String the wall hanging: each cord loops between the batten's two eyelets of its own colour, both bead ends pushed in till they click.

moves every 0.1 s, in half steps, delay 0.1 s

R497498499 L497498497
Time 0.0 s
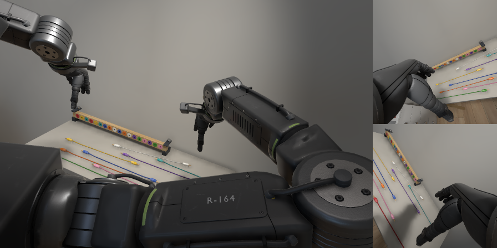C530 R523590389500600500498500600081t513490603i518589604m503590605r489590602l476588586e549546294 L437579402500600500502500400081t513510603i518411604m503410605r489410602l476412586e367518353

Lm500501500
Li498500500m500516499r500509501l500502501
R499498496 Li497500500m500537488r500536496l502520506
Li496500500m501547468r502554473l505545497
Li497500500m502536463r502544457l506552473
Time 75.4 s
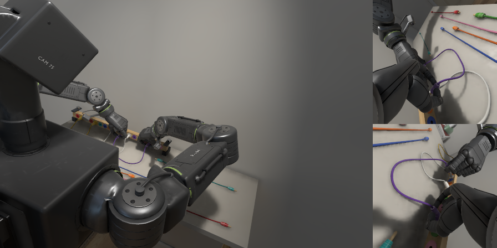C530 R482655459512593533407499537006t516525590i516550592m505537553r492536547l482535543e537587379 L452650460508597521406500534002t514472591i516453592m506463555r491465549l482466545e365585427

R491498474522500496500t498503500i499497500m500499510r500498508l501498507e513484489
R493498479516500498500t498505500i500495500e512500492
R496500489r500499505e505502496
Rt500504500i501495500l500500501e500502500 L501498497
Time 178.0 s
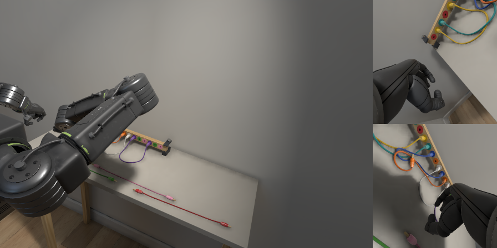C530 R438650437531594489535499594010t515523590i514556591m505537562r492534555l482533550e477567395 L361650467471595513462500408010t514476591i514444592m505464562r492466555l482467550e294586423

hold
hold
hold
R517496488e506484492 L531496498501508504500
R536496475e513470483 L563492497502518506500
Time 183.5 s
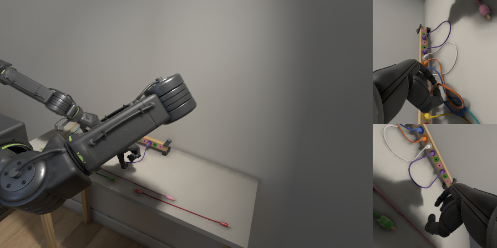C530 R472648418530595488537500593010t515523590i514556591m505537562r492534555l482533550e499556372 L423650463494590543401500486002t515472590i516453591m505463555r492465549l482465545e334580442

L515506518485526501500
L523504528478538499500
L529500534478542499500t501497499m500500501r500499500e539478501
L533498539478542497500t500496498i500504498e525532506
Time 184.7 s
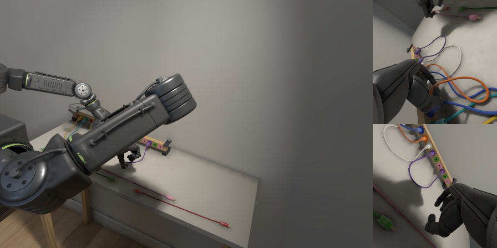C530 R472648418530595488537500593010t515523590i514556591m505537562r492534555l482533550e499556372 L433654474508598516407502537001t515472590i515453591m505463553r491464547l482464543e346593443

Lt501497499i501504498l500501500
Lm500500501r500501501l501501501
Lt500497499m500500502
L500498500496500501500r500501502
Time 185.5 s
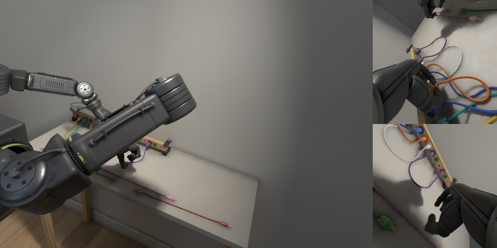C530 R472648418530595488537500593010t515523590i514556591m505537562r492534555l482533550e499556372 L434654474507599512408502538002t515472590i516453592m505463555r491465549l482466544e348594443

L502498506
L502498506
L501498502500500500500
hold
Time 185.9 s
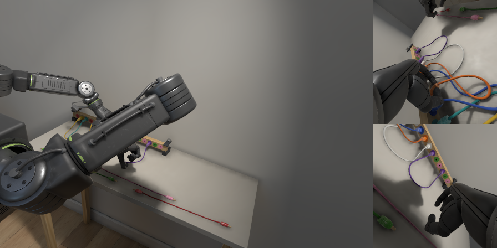C530 R472648418530595488537500593010t515523590i514556591m505537562r492534555l482533550e499556372 L434654476507599512408502538002t515472590i516453592m505463555r491465549l482466544e349594443

hold
L501500502t500496498i501505497m500500501l500500501
L501500504500498500500t500493497i501508495
L502500506t501491496i502509494m500500499r500499499l500500499
L500502506t501488495i502511493
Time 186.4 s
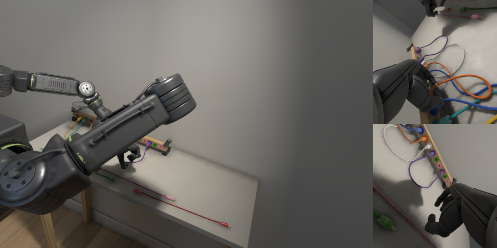C530 R471648418530595488537500593010t515523590i514556591m505537562r492534555l482533550e499556372 L435654476507599512408502538002t515472590i515453591m505463556r491465549l482466545e350595443

L500504506500498500500t501486494i502513492m500500498r500499498
L500504506t501485492i500514490
L501502508500498500500t501483491i501516489l500499499
L501502510t502482490i503517487m500499499
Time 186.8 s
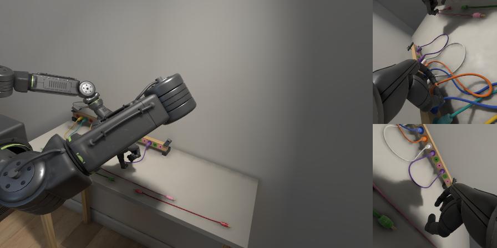C530 R471648418530595488537500593010t515523590i514556591m505537562r492534555l482533550e499556372 L435654477507599512407502537000t516471590i516454591m505463554r491464548l482465543e351595443

Lt502481489i504518486
hold
hold
hold
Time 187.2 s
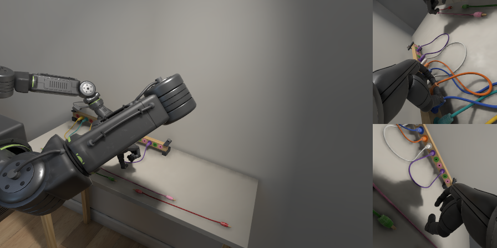C530 R471648417530595488537500593010t515523590i514556591m505537562r492534555l482533550e499556372 L435654477507599511407502537000t516470590i516454591m505462553r491464547l481465543e352596443

hold
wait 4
L499502503t500489494i502512492
L497502499t500498499i500502499
L497502497t500501500i500499500
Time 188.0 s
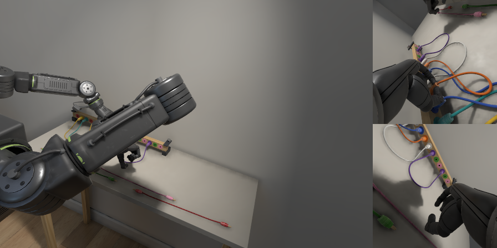C530 R472648418530595488537500593010t515523590i514556591m505537562r492534555l482533550e499556372 L435654477507599512407502537000t516471590i516453592m505462553r491464547l481465543e352596443

Lt500501500i499498500
L497502497509500497500t500502500i499498500
L494500494519498493500t500502500i499497500
L492500488528498488500t500504500i499495500e459484504
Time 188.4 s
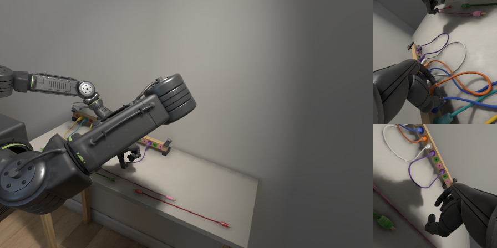C530 R472648418530595488537500593010t515523590i514556591m505537562r492534555l482533550e499556372 L435654477508599514407502537003t515473590i515452591m505462553r491464547l481465543e350595443

L490500482531498485500t501504500e448480502
L488500479531500485500t501504500i500496500e449478499
L488500479529500486500e460482499
L493496486521500488500
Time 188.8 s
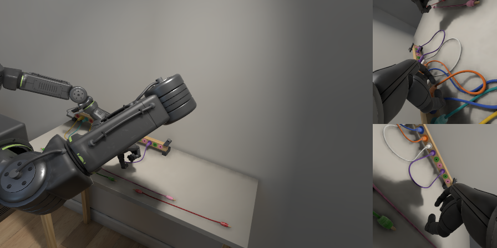C530 R472648418530595488537500593010t515523590i514556591m505537562r492534555l482533550e499556372 L433654476515594532407503536010t516477589i515447591m505462553r491464547l481465543e342592443

Lt499498501m500501504r500502502l500501503
Lm500502506r500501503l501502504
Lm500502506r500502506l501503504
Lt499499500m500500505l501501504
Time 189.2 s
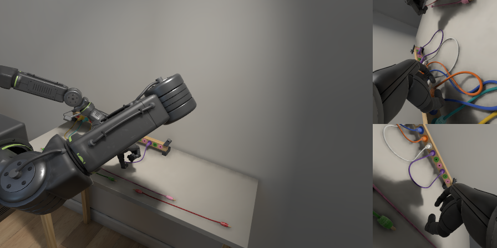C530 R472648418530595488537500593010t515523590i514556591m505537562r492534555l482533550e499556372 L433654475519591538407504536008t515476590i515447591m505463557r491465550l482466546e338590443

Lm500500504r500500503
L499500496504500501500t499496500i500504501r500500503l500500503
L500500494512502498500
L499500492513502495500t500496500i500505500
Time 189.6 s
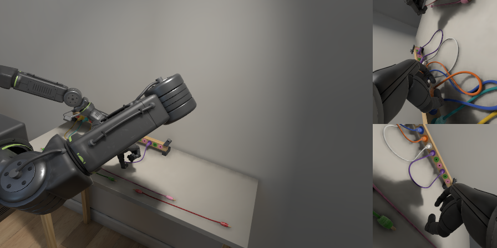C530 R472648418530595488537500593010t515523590i514556591m505537562r492534555l482533550e499556372 L433654475519590539407503536005t514474590i515448592m505464562r491466555l482467549e338590443

L500498494i500505500
Lt500498500i500505500
L501498497502500499500t500498500i501505500
L503500501t500497500i501505499
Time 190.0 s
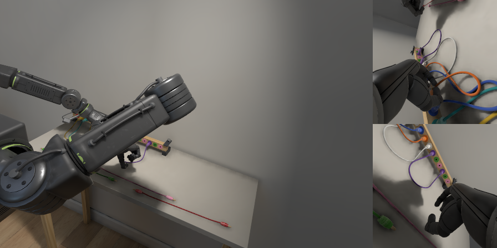C530 R472648418530595488537500593010t515523590i514556591m505537562r492534555l482533550e499556372 L433654474521588543407503537000t514470591i515454592m505464562r491466555l482467550e338588443

L504502505t500496500i501505499
L506502511t500496500i501505498
L505502513t500500499i500503498
L506500517t501493496i501507495m500500499r500500499l501500499
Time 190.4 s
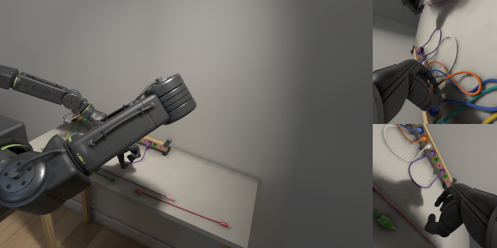C530 R471648418530595488537500593010t515523590i514556591m505537562r492534555l482533550e499556372 L434654475521588544407503537000t515469591i516456593m505464562r491466555l482467550e338589443

L507500519t501487492i502512491m500500498r500500497l501500498
L507500519t502482490i503515489m500500497
L505500513m500500497l501500498
Lt502484492m500500497r500500498l501500498
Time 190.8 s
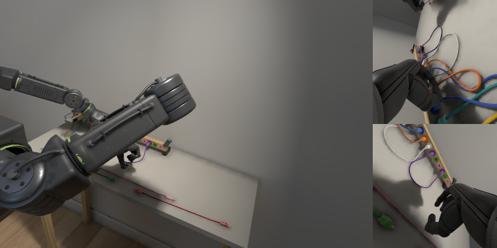C530 R471648417530595488537500593010t515523590i514556591m505537562r492534555l482533550e499556372 L434654476520588544407503537000t516468589i517458590m505464560r492466553l482467548e340591443

Li503513491m500500497r500500498
Lr500500498l500500498
Lm500500497r500500498l500500498
L503500509t501485492m500500498
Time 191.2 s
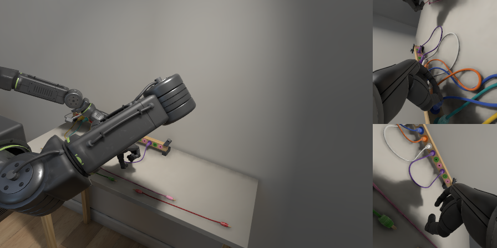C530 R471648417530595488537500593010t515523590i514556591m505537562r492534555l482533550e499556372 L434654476520588544407503537000t516467589i517459590m505464556r492466551l483467546e340591443

L501500502t500490495i501507495m500500501r500499500l501500500
L497500497t499501500i499495500m500499503r500500502l500500503
L495500493t499508502i498487502m500500505r500499504
L495498493t498510502i497486502m500500505
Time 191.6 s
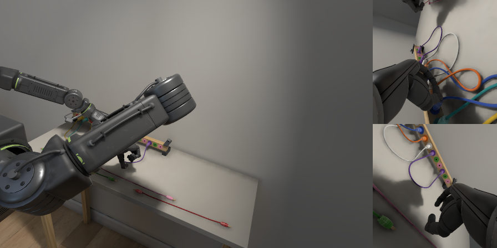C530 R472648418530595488537501593010t515523590i514556591m505537562r492534555l482533550e499557372 L434655476521587544407503537000t516467588i517457589m505463557r492466551l482467547e339591443

L497492491t498512503i498488502m500500502r500499503l500500502
L496486489t498509501i498491501m500500502r500500502e498484501
L495476485t499506501i499494501m500500502
R497498499 L490466482500498500500t499500500i500501500r500501501l500500501
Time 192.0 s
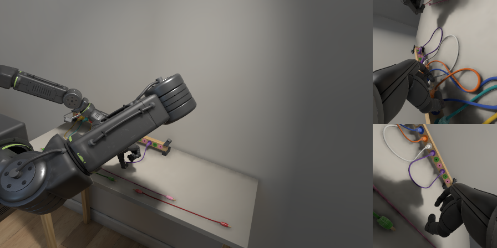C530 R472648418530595488537500593010t515523590i514556591m505537562r492534555l482533550e499556372 L434653475521587544407503537014t514479591i514442592m505464561r492466555l482467549e339589443

R483500506 L472456474498492501500t500497500
R467500516 L449450469498482501500
R454498525 L422458470497464503500i500502500
R447498529 L401472478493446505500
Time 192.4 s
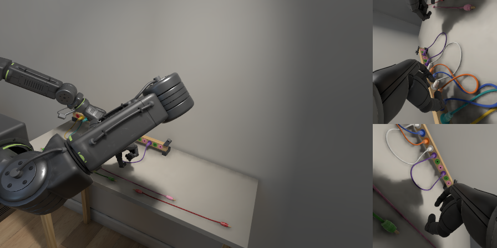C530 R469648420530595487537500593010t515523590i514556591m505537562r492534555l482533550e497557374 L428646471517588545405503531011t514477591i514444592m505464562r492466556l482467550e334581442

R446500528e455502546 L393484487492434503500
R450500526e456504543 L392492496492428501500
R452500526502498499500 L392496500494428500500
R454498525 L392500500494426500500
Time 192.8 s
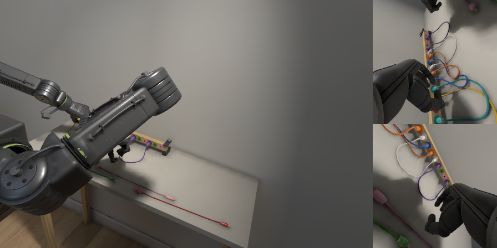C530 R460648424530594487537500593010t515523590i514556591m505537562r492534555l482533550e490557381 L410644469500590544400502495010t514477591i514444592m505464562r492466556l482467550e320578438

R454500525e451496534 L392502500494426500500
R454500525e440486534 L392502500494426500500
R454500525e441488531 L389506499493428498500
R454500525 L391508498493428498500
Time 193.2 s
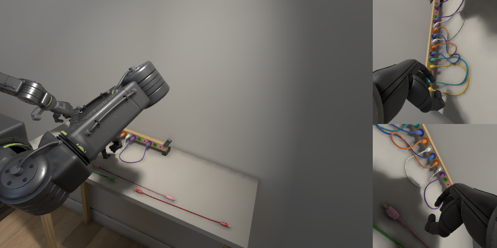C530 R452649429531594488537500593010t515523590i514556591m505537562r492534555l482533550e483556387 L391644469483592536411502454010t514477591i514445592m505464562r492466556l482467550e308582433

R454502525500500500500 L392514496493428498500
R456504524 L395516492493428498500
R457506524 L402518492493434498500
R462506520 L413518493495442498500
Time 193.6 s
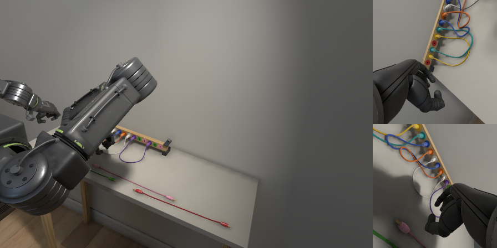C530 R444649434531594488537500593010t515523590i514556591m505537562r492534555l482533550e475557392 L373647469473594523437501422010t514477591i514445592m505464562r492466556l482467550e299585427

R469504515 L430516493496452499500
R476502511 L447512493497464499500
L468506494498476501500e493496492
R494500502e491500503
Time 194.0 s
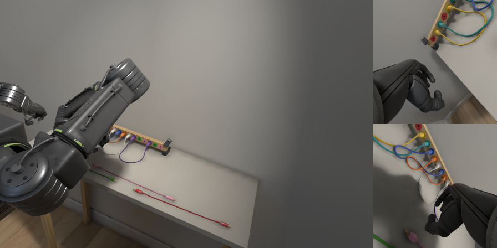C530 R439650437531594488537500593010t515523590i514556591m505537562r492534555l482533550e470559395 L361649467470595513460500408010t514477591i514445592m505464562r492466556l482467550e294587423

hold
hold
L499498498500500500500
hold
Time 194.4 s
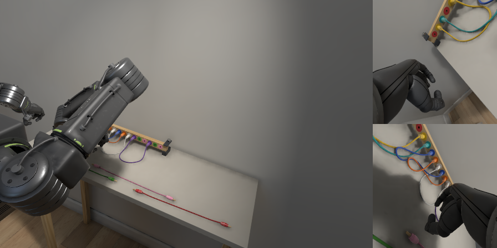C530 R438650437531594488536500593010t515523590i514556591m505537562r492534555l482533550e469559395 L360650467469594512463500407010t514477591i514445592m505464562r492466556l482467550e294586423

hold
hold
hold
R503500497
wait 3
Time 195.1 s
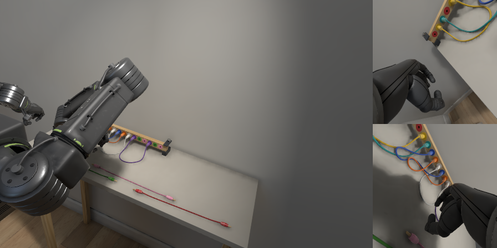C530 R438650437531594488536500593010t515523590i514556591m505537562r492534555l482533550e469559395 L360650467470595512463500407010t514477591i514445592m505464562r492466556l482467550e293586423

B500499500
B496492500
B488480500
B480468500
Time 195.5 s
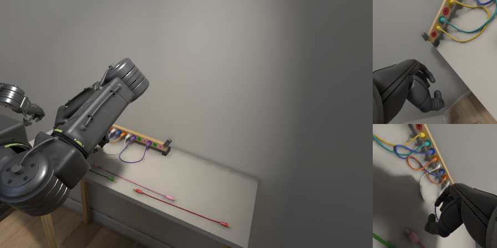C530 R439650436531594488536500593010t515523590i514556591m505537562r492534555l482533550e470559394 L361650466470595511463499407010t514477591i514445592m505464562r492466556l482467550e294586422

B476458500
B474454500
L502500499 B474456500
B478462499
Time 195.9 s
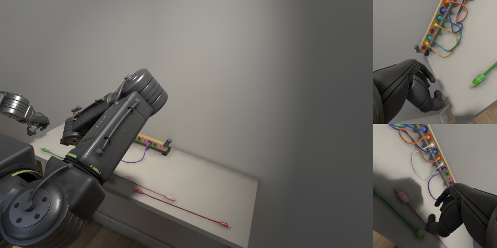C530 R454650418530595488537500593010t515523590i514556591m505537562r492534555l482533550e482559379 L375649448469594512463500407010t514477591i514445592m505464562r492466556l482467550e307586407

B484473500
B492487500
hold
hold
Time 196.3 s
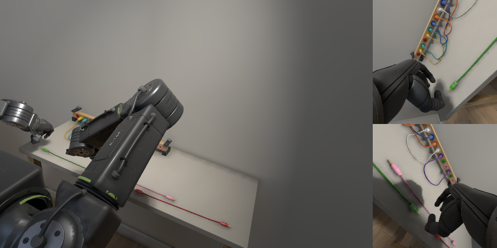C530 R461650409530595488537500593010t515523590i514556591m505537562r492534555l482533550e491559368 L383649439469594512463500407010t514477591i514445592m505464562r492466556l482467550e315586396

hold
hold
hold
hold
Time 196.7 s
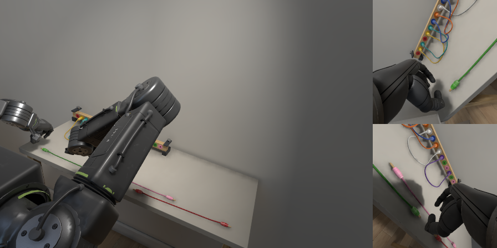C530 R460650410531594488537500593010t515523590i514556591m505537562r492534555l482533550e491559368 L382650440470595512463500407010t514477591i514445592m505464562r492466556l482467550e315586396

hold
hold
hold
hold
